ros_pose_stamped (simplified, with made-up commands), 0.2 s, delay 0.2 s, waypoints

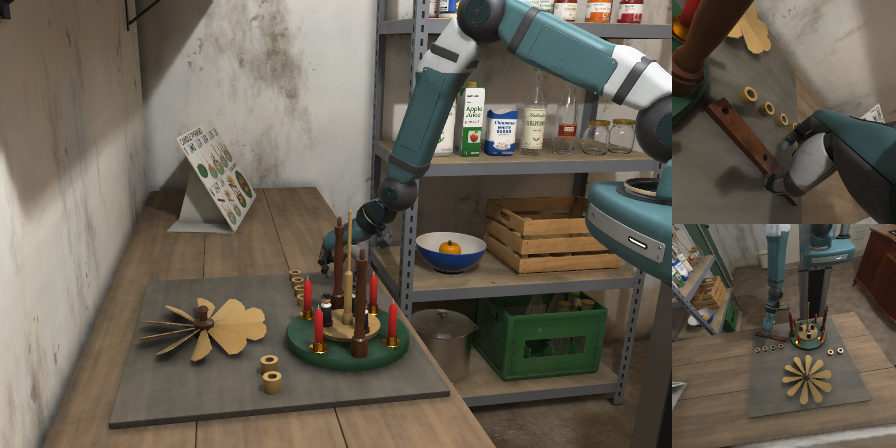R 524 -342 46, -6 -26 -97, 95 -31 3, 27, tips 15 18 124, 15 76 125, 6 43 74. Camera 608 848 521, -6 -96 -29, -100 5 2
pose: {position: {x: 0.5237, y: -0.3417, z: 0.0464}, orientation: {x: 0.803, y: 0.581, z: -0.098, w: 0.088}}
gripper: {position: 0.0269}
thumb: {thumb_x: 0.0151, thumb_y: 0.0177, thumb_z: 0.1241}
index: {index_x: 0.0154, index_y: 0.0759, index_z: 0.1255}
middle: {middle_x: 0.0061, middle_y: 0.0433, middle_z: 0.0744}

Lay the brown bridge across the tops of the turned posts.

pose: {position: {x: 0.5245, y: -0.3410, z: 0.0447}, orientation: {x: 0.806, y: 0.578, z: -0.096, w: 0.089}}
gripper: {position: 0.0274}
thumb: {thumb_x: 0.0151, thumb_y: 0.0179, thumb_z: 0.1243}
index: {index_x: 0.0151, index_y: 0.0759, index_z: 0.1258}
middle: {middle_x: 0.0061, middle_y: 0.0433, middle_z: 0.0739}
